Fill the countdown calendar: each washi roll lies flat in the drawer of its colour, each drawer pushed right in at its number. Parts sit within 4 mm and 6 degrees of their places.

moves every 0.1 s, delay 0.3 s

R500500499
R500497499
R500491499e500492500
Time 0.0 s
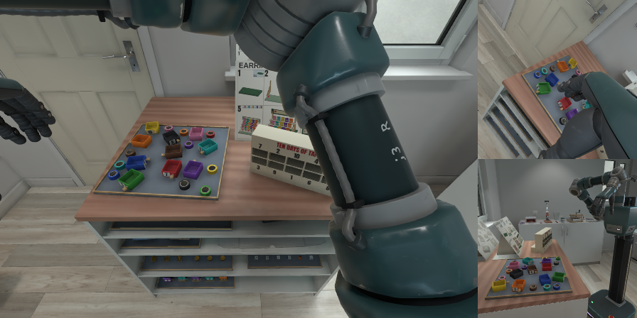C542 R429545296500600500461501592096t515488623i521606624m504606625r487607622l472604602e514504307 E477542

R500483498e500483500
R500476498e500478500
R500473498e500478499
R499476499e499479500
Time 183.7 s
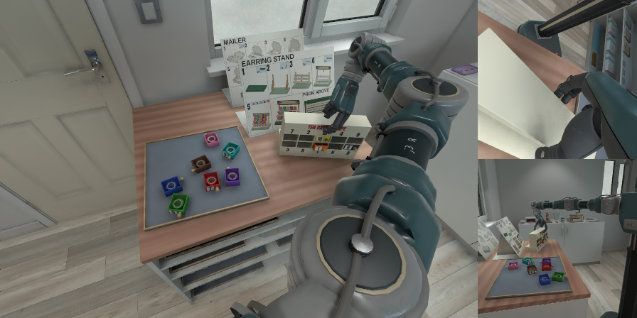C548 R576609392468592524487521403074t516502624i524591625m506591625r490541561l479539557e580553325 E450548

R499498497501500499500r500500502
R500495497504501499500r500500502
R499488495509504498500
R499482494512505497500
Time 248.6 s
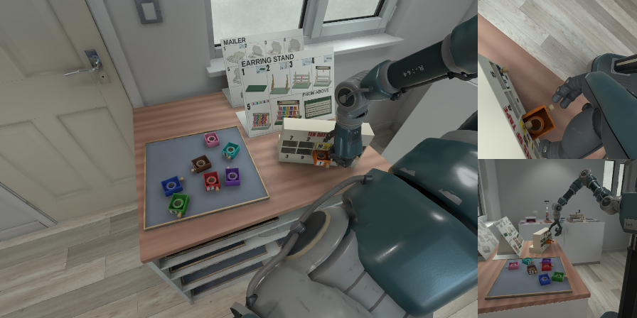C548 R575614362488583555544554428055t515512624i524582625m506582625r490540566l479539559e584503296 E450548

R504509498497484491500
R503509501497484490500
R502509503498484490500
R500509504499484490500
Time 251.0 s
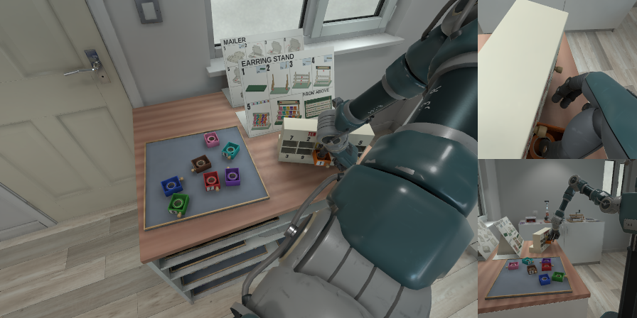C548 R581633368490591540596519479055t515512624i524582625m506582625r490540566l479539559e577513315 E450548

R496491497
R493485495501500499500
R487485492502499497500
R481489489504498495500
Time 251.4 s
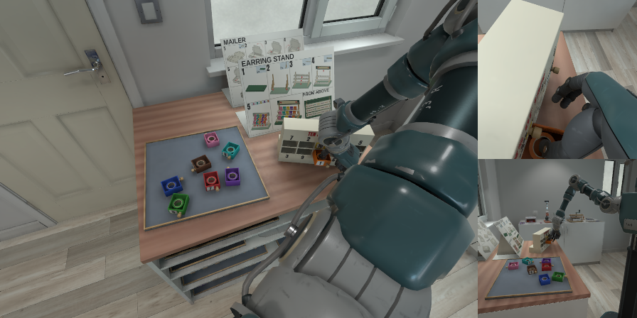C548 R581632367490591540596519479055t515512624i524582625m506582625r490540566l479539559e577513314 E450548

R474494487507497492500
R470497486509497489500
R469499486510496489500
R471500487509496490500
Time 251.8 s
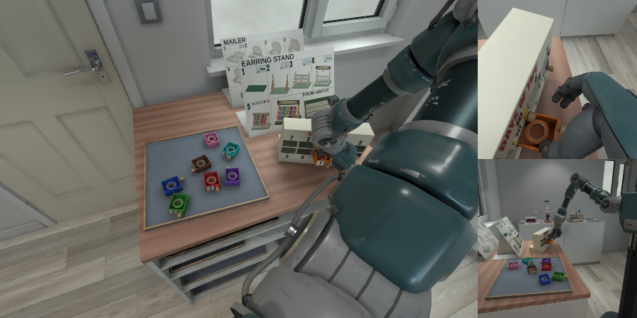C548 R576626364494590544597515482055t515512624i524582625m506582625r490540566l479539559e576509313 E450548

R478500490507497493500
R486499493505499496500
R494499496503500498500
hold
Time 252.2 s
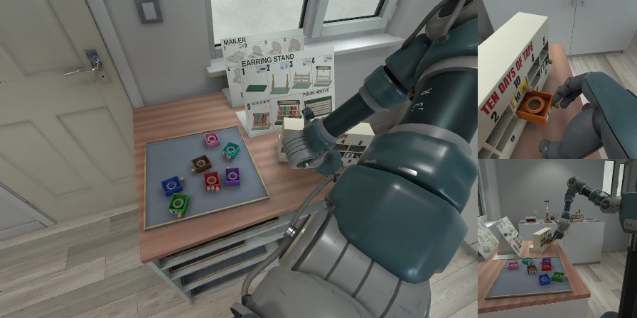C548 R564626359504583555599502488055t515512624i524582625m506582625r490540566l479539559e576517318 E450548

hold
hold
R500498500499502502500t500494500i500505500m500505500
R500495501497505504500t500489500i500511500m500511500
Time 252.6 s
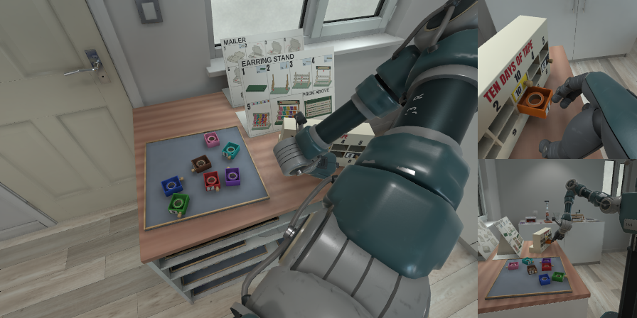C548 R562625358507581558599500489055t515512624i524582625m506582625r490540566l479539559e576521321 E450548

R501491502496510507500t500484500i500515500m500515500
R502488503495513509500t500487500i500512500m500512500
R502488503495515511500m500507500
R502488503496515511500
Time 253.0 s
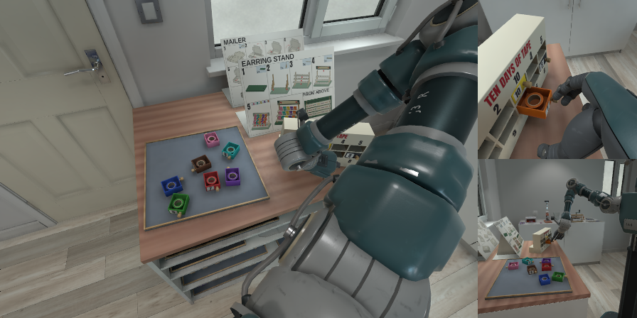C548 R562624359506583555599503484071t515504624i524590626m506590625r490540566l479539559e576520320 E450548

R503488503497515511500
R503489503498515512500
R503489503499515512500
R503489503499515512500
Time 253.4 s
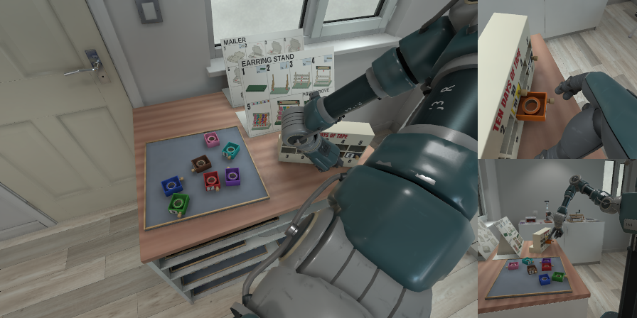C548 R563620360505587549591516462091t515493624i524599625m506599625r490540566l479539559e578514314 E450548

R503489503500515512500
R503491503501515512500
R503491504502515511500
R504492504503515511500
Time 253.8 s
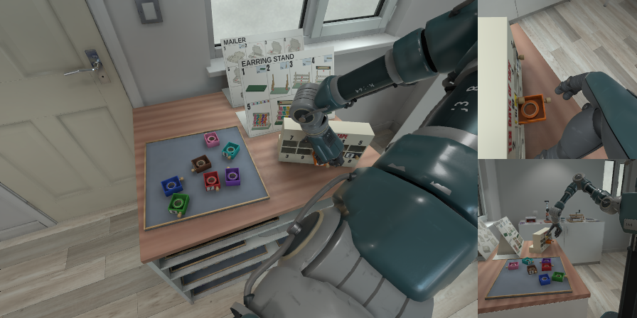C548 R564615362500588547577530443091t515493624i524599625m506599625r490540566l479539559e581510309 E450548

R504492504504515510500
R504493504504515510500
R504495505505516510500
R504497506506516510500
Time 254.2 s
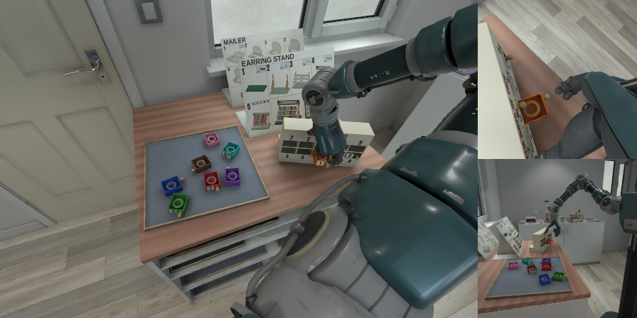C548 R565612364496586550556543429091t515493624i524599625m506599625r490540566l479539559e584509304 E450548

R504499506506515509500
R504501505507515508500
R504504505508516508500
R503505505508516508500
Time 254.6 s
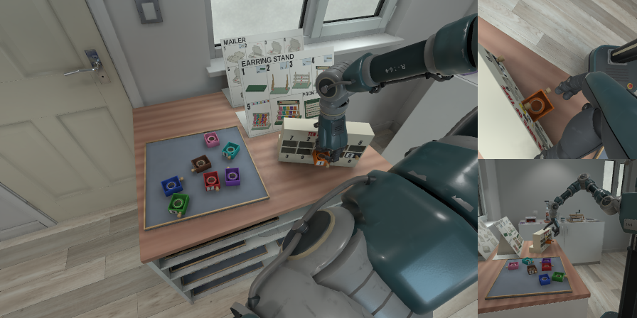C548 R567610367497582557532555423091t515493624i524599625m506599625r490540566l479539559e587509299 E450548

R502506504507515507500
R502506503507514506500
R501505502506511504500
R500503501504507503500
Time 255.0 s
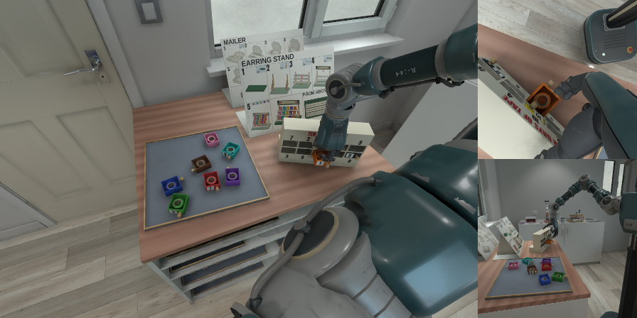C548 R569612370502575566507566425091t515493624i524599625m506599625r490540566l479539559e589510297 E450548

hold
R499500499501501500500
hold
R499500499500500500500
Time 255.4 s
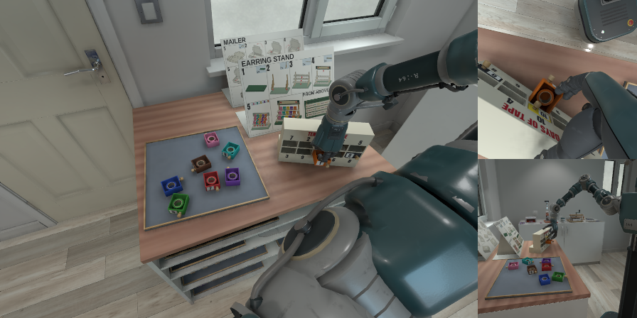C548 R570613371507570571493571430091t515493624i524599625m506599625r490540566l479539559e589510297 E450548

hold
hold
R500502498
R500506497
